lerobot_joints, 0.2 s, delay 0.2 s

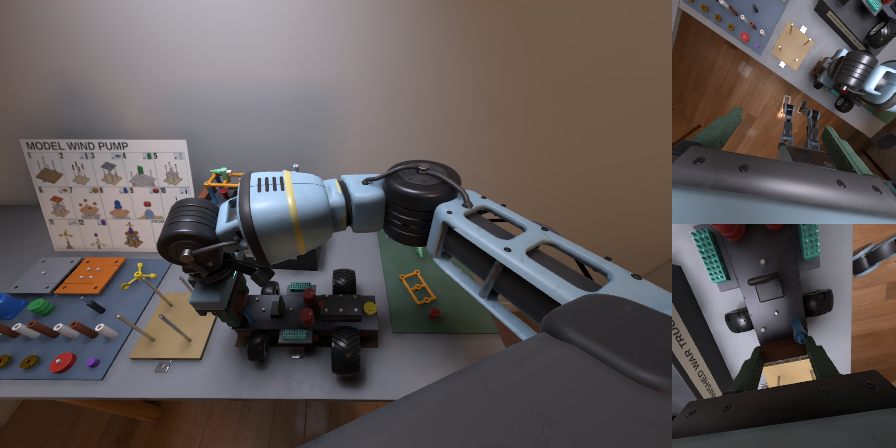R joints 110 0 -92 83 -96 87 13, 459 78 96, 0 0 -100, -94 34 0, 55. L joints 157 46 -84 105 -50 114 -110, 366 225 464, 0 0 -100, 0 -100 0, 110. Torso joints 409. Base. Head -20 45. Camera 187 -28 538, 67 -24 -71, -34 -94 0
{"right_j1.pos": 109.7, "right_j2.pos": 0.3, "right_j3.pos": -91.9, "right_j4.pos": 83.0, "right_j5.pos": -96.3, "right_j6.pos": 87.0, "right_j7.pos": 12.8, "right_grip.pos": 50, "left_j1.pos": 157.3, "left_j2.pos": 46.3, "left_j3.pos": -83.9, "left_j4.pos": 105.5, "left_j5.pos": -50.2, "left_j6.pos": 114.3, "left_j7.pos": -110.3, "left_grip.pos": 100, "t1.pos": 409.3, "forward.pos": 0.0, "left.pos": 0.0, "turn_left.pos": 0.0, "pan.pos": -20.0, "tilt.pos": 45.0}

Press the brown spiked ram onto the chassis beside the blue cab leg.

{"right_j1.pos": 107.9, "right_j2.pos": 0.4, "right_j3.pos": -93.5, "right_j4.pos": 82.5, "right_j5.pos": -97.7, "right_j6.pos": 85.6, "right_j7.pos": 12.4, "right_grip.pos": 41, "left_j1.pos": 157.3, "left_j2.pos": 46.2, "left_j3.pos": -83.9, "left_j4.pos": 105.1, "left_j5.pos": -50.4, "left_j6.pos": 114.4, "left_j7.pos": -110.5, "left_grip.pos": 100, "t1.pos": 408.4, "forward.pos": 0.0, "left.pos": 0.0, "turn_left.pos": 0.0, "pan.pos": -19.9, "tilt.pos": 44.9}
